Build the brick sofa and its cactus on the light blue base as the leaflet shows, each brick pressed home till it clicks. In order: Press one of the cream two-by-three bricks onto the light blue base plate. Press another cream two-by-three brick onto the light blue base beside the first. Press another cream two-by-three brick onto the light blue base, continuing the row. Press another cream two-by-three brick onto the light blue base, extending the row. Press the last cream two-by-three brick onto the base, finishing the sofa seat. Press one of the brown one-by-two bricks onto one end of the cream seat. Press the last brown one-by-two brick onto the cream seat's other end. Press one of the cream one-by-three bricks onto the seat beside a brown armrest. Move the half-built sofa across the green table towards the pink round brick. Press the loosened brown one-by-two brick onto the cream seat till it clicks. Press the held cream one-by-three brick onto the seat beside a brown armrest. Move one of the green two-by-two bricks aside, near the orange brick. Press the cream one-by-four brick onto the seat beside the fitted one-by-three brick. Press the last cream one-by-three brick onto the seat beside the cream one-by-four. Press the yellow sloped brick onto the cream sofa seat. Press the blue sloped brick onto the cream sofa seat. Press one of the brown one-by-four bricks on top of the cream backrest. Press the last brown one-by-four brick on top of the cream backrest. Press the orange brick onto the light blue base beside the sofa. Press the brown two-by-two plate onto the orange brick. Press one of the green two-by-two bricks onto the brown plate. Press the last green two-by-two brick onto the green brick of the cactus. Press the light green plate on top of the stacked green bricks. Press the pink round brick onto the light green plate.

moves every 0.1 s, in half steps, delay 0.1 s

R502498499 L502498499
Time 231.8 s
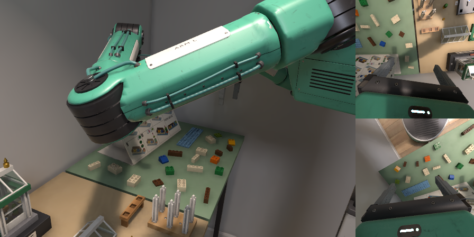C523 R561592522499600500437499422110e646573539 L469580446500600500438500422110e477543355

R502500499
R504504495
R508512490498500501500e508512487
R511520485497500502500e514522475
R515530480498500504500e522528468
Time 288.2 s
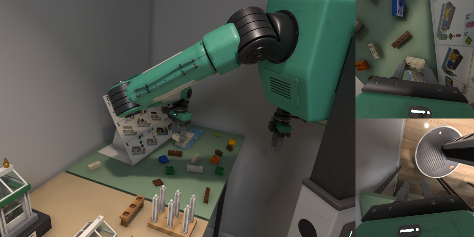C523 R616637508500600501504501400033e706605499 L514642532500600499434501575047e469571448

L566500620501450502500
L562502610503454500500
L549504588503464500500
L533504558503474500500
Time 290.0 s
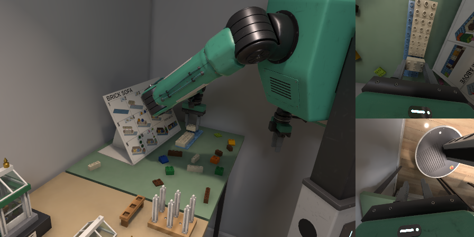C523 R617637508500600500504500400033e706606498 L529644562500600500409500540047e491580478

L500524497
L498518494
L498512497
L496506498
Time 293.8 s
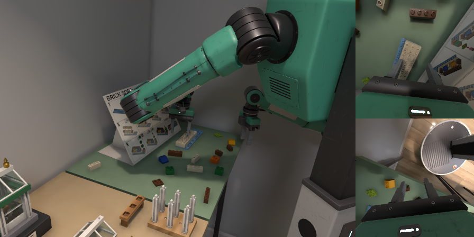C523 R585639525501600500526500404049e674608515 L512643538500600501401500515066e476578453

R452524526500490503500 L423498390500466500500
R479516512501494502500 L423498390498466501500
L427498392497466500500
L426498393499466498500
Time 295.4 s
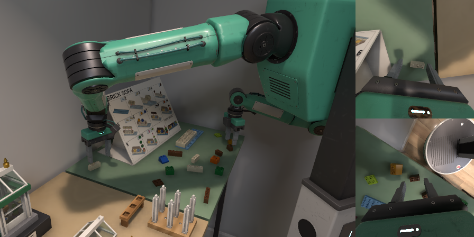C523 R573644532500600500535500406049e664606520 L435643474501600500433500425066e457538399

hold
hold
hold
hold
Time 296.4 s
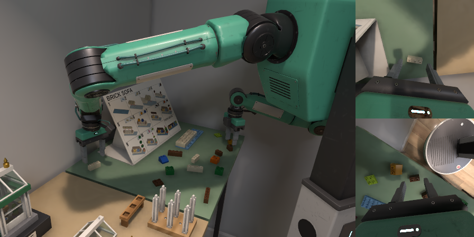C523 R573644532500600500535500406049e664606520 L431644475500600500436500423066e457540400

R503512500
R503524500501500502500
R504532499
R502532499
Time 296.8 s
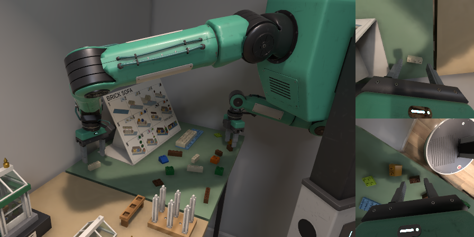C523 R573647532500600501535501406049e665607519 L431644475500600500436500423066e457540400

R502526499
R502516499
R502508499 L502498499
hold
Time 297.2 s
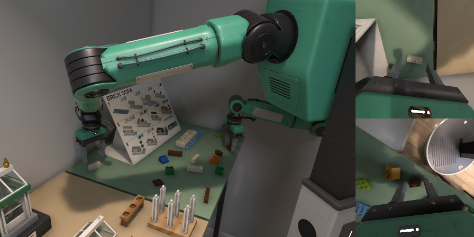C523 R573652532500600501535501406049e665607518 L431644475500600500436500423066e457540400

hold
R504498499498500501471
hold
R502498499
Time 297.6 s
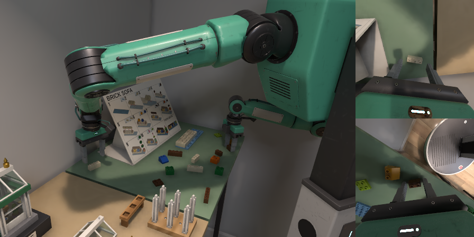C523 R573652532499600500535500406033e666607518 L431644475500600500436500423066e457540400

hold
R502498499
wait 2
R502476499
R494454499500498500500
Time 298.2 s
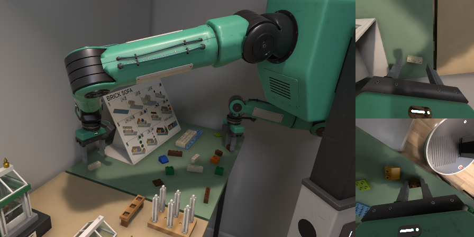C523 R573652532499600500535500406030e666607518 L431644475500600500436500423066e457540400

R466438500500486500500
R432436496500472500500
R399456495500458500500
R379482494500450500500
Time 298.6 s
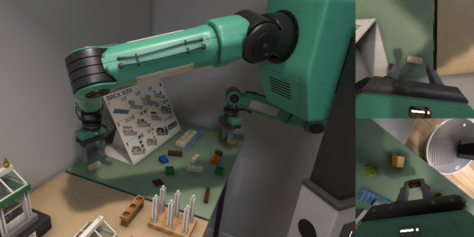C523 R566641531499600500544500410030e657605522 L431644475500600500436500423066e457540400

R367494495500444500500
R366496493500444500500
R371498493500446503500
R381500493500450503500
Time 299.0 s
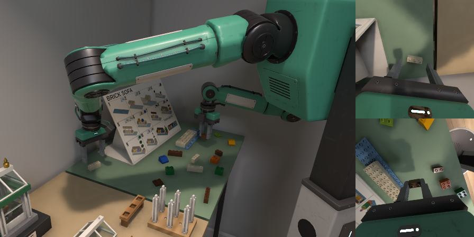C523 R539639530501600500575499434030e631595527 L431644475500600500436500423066e457540400

R409504495500460503500
R439504496500474503500
R473504499501488502500e469478497
R493500500501496502500e487488502
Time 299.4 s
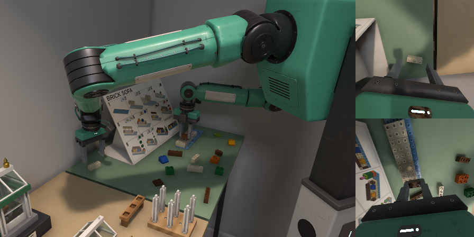C523 R518640529501600499591499458030e612584526 L431644475500600500436500423066e457540400

hold
hold
R504512499500498503500
R504524499
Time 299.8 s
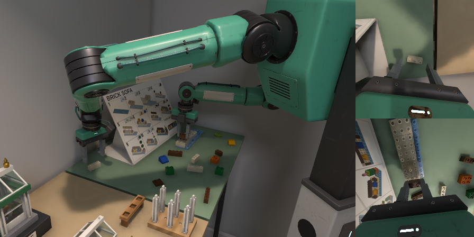C523 R517640529500600500592500460030e611583526 L431644475500600500436500423066e457540400

R506524498
R502514496501500502500
R501506494
R501500494
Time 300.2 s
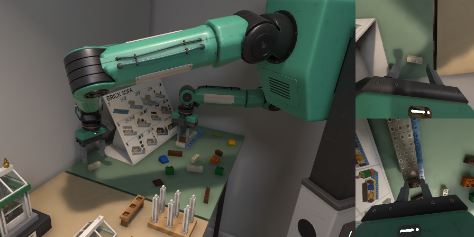C523 R517645529499600500592501461030e612584525 L431644475500600500436500423066e457540400

R503498500
R506500505
hold
hold
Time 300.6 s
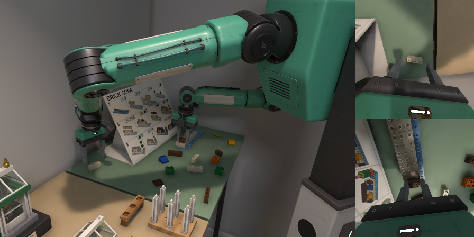C523 R517645529498600500592501461030e612585525 L431644475500600500436500423066e457540400

hold
R504508499
R503514498
R503516498
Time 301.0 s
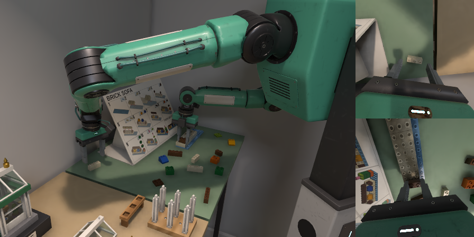C523 R518646529498600500592502461030e612585525 L431644475500600500436500423066e457540400

hold
R503506498
R502498499498500501510
R502496499500500500507
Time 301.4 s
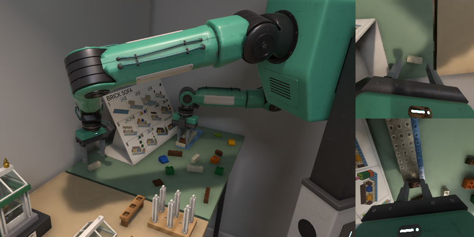C523 R517646529499600500592501461031e612584525 L431644475500600500436500423066e457540400

hold
hold
hold
hold
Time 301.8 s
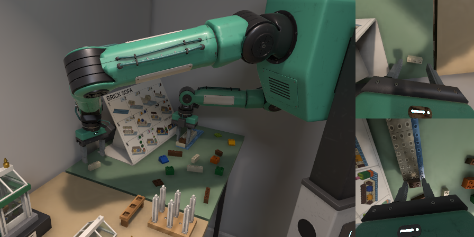C523 R517646529499600500592501461037e612585525 L431644475500600500436500423066e457540400

hold
R502478499
R505458497500504500496
R521448492500526500500
R542454487500554500500
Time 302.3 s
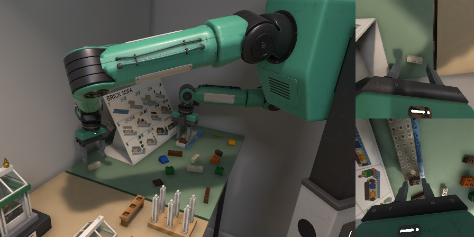C523 R517642529499600500592501460033e612584526 L431644475500600500436500423066e457540400

R563472483500582500500
R577490478499600498500
R583500476499608498500
R582500474500608497500
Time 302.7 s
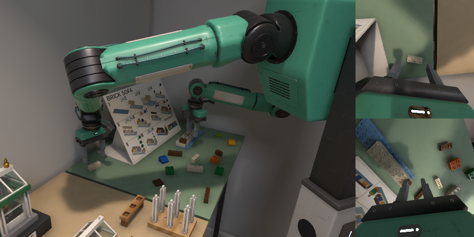C523 R529635526498600500558501418033e623593523 L431644475500600500436500423066e457540400

R583504476500610497500
R581508476500608497500
R581520476500606497500
R574532477500596497500
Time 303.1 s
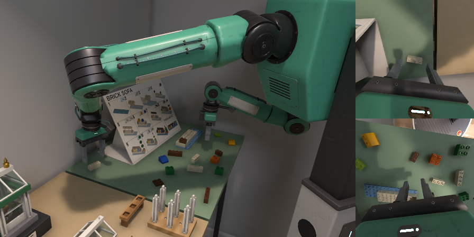C523 R546636521499600500483500402033e636606510 L431644475500600500436500423066e457540400

R559536483500574497500
R541530489502552499500
R520516493502526499500
R509506496500510500500
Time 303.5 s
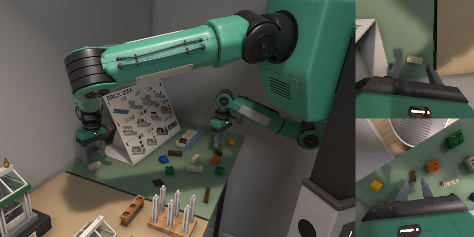C523 R558643518500600500433500426033e645612496 L431644475500600500436500423066e457540400

hold
hold
R503512500
R503524500501500502500
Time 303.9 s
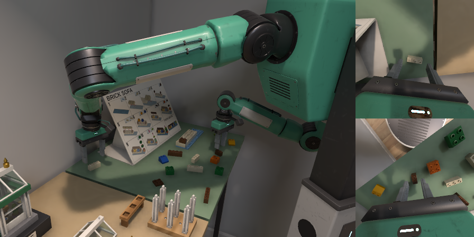C523 R559644518500600500430500429033e646613494 L431644475500600500436500423066e457540400

R503532500
R502532499
R502526499
R502516499
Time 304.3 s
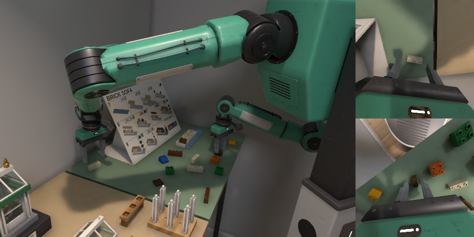C523 R559650518499600500430500429033e647613494 L431644475500600500436500423066e457540400

hold
hold
R502498499500500500474
hold
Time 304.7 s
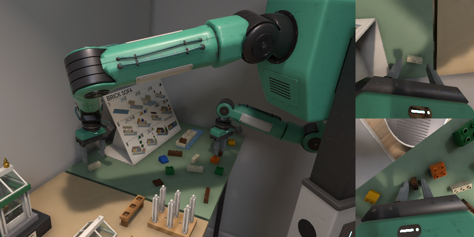C523 R559652518499600500430500429033e648613493 L431644475500600500436500423066e457540400

hold
hold
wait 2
R502478499
R500458503500498500500
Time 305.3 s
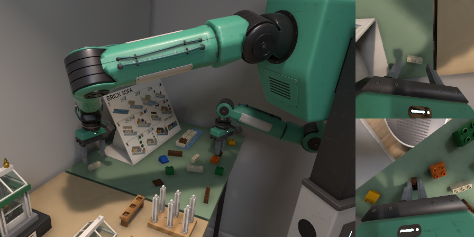C523 R559652518500600500430500429014e648613493 L431644475500600500436500423066e457540400

R487440524500494500500
R471436549500488500500
R454454581499482498500
R442480602499476498500
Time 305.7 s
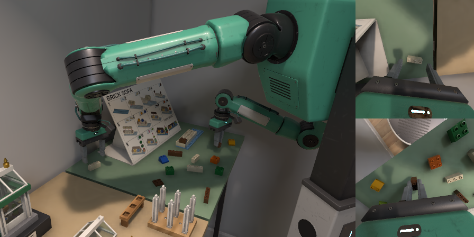C523 R555641523499600501433500426014e643611498 L431644475500600500436500423066e457540400

R437494609500474500500
R438496607501474502500
R441498604501474502500
R444500598498476501500
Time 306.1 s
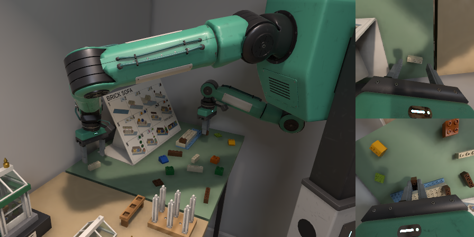C523 R542639545501600500447500415014e629601515 L431644475500600500436500423066e457540400

R458504576498482501500
R474506550501488502500
R490504524
R499500506
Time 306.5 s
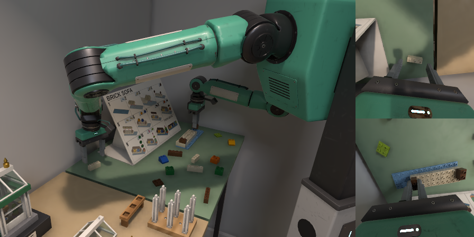C523 R532640561502600499460500408014e618589525 L431644475500600500436500423066e457540400

hold
hold
R504514499501500502500
R504526499
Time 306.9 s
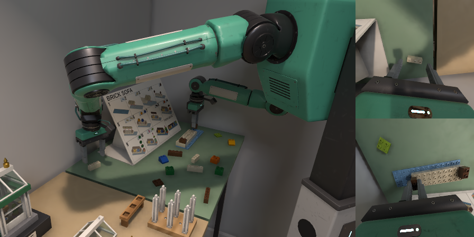C523 R532641562501600500460500408014e617588525 L431644475500600500436500423066e457540400

R504524499
R500514500
R502506499
R505500497
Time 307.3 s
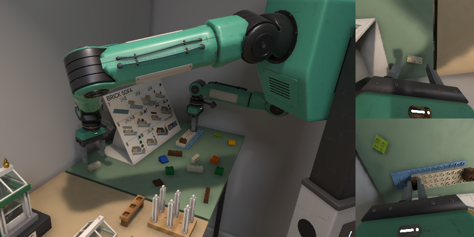C523 R532645563500600500460500408014e617589525 L431644475500600500436500423066e457540400

R504500499
R500502503
hold
hold
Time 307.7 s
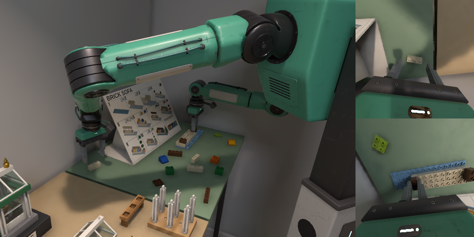C523 R532645563500600500460500408014e617589525 L431644475500600500436500423066e457540400

hold
R502510499
R503516498
R505516497
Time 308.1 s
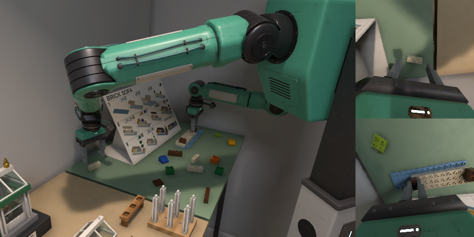C523 R531646563500600500460500408014e617589525 L431644475500600500436500423066e457540400

hold
R503508498
R503500498500500500510
R503500498500500500507
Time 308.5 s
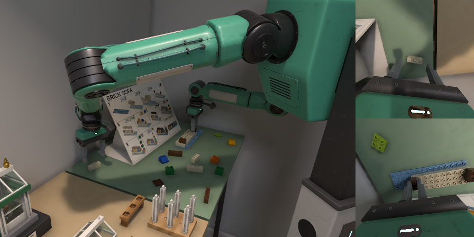C523 R531646563500600500460500408018e617589525 L431644475500600500436500423066e457540400

R502496499
hold
hold
hold
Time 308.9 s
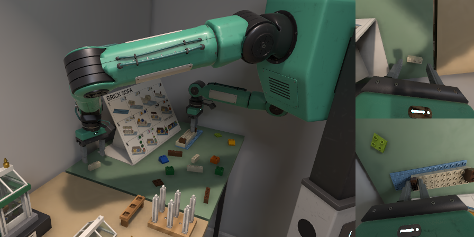C523 R531646563500600500460500408021e617589524 L431644475500600500436500423066e457540400

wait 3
R503478498 L502510499
R508460497500504500528 L503522500
R529452489502520503500 L504532499
R557456477505538507500 L502530499e503524515
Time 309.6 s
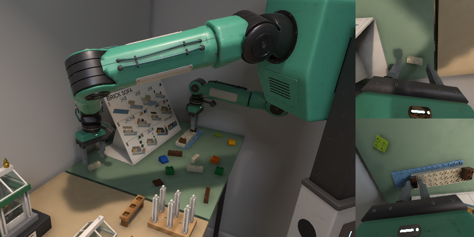C523 R532642562500600501459501409034e618589525 L431647475501600500436500423066e458542401

R591470463507560510500 L503524498
R613488456510576510500 L502512499500500503471
R622502451511584509500 L503506498
R622506451512584506500
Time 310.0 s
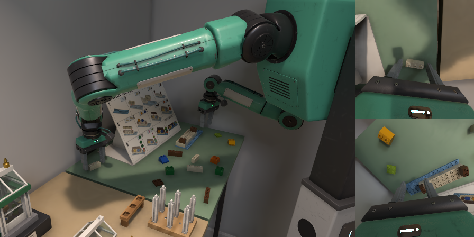C523 R548636556494600507427500431049e635603515 L431652475500600500436500423065e458545403

R614518454513580505500
R601530459512570504500
R577536471508554501500
R550530480506534498500e531512461
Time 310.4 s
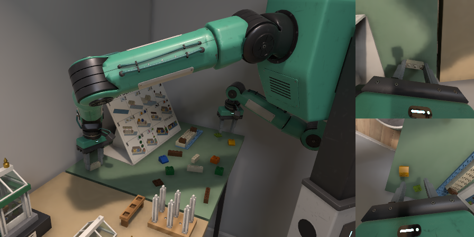C523 R572639547496598518402499482049e652614495 L431653475500600500436500423047e458546403

R526518492503516498500
R510506498
hold
R502500496500500500500
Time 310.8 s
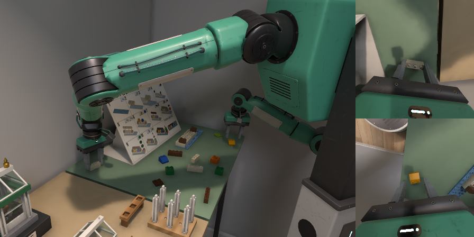C523 R578643545499598521400500497049e657615490 L431653475500600500436500423047e458546403

L503494498
R502498499 L503476498
L507452500
L531430495500498500500
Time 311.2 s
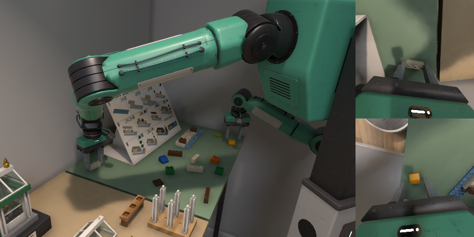C523 R578644545500598521400500497049e657615489 L431651475500600500436500423047e458545402

L562420491500496500500
L597442486500494500500
L623472485499492498500
L635494501499490498500
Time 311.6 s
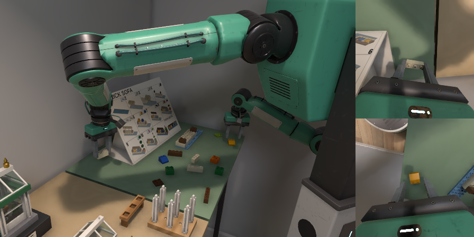C523 R578643545500598521400500497049e657615490 L442638474499600500438499422047e457532397

L632498522500488500500
L619498556502488499500
L604498583502490499500
L591498600499490498500
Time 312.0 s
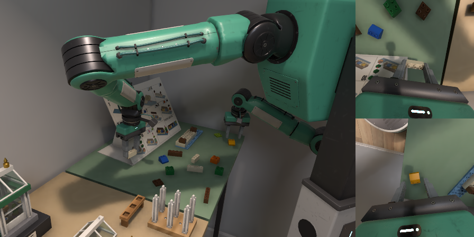C523 R578643545500598521400500497049e657615490 L469637479499600500444500417047e457537398

L587498608500490500500e524616583
L587498610500490500500e527606595
L585498609501490502500
L584496607501492502500
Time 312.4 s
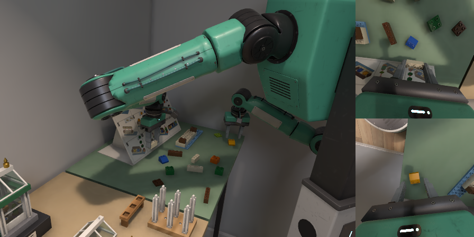C523 R578643545500598521400500497049e657615490 L487637501500600500451500413047e462561415

L586496606501492502500
L584498603502490499500
L579502596502490499500
L559504574501494502500
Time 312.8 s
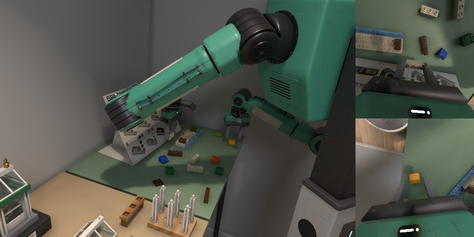C523 R578643545500598521400500497049e657615490 L505637524500600500457500410047e472578437

L542506549501496502500
L522504524
L509500506
hold
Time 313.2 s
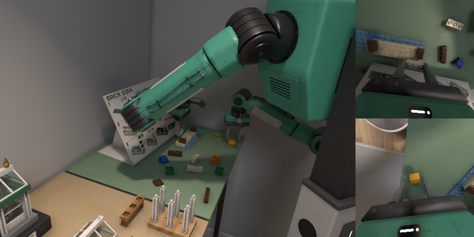C523 R578643545500598521400500497049e657615489 L514639536500600500460500408047e479583450

L502498499
hold
hold
L498510501
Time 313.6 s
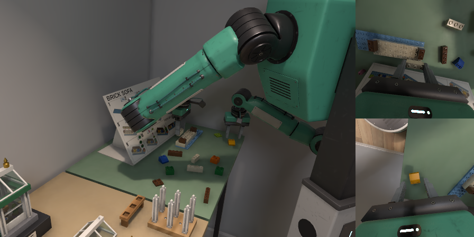C523 R578643545500598521400500497049e657615489 L514639536500600500460500408047e479583450

L497522502
L500528500498498501500
L505524497e505502504
L505520497500500500500
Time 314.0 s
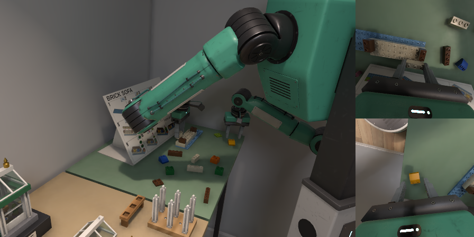C523 R578643545500598521400500497049e657615490 L513643536500600499461499408047e480584450

L503514498
L504514495
L503514493
L505514497
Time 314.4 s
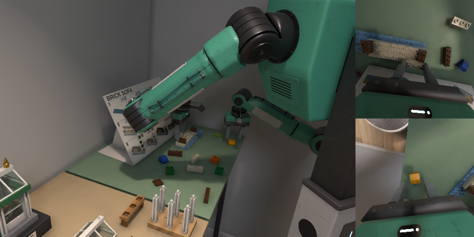C523 R578643545500598521400500497049e657615489 L513644536499600499461499408047e480584450

L506514501
hold
L506514501
hold
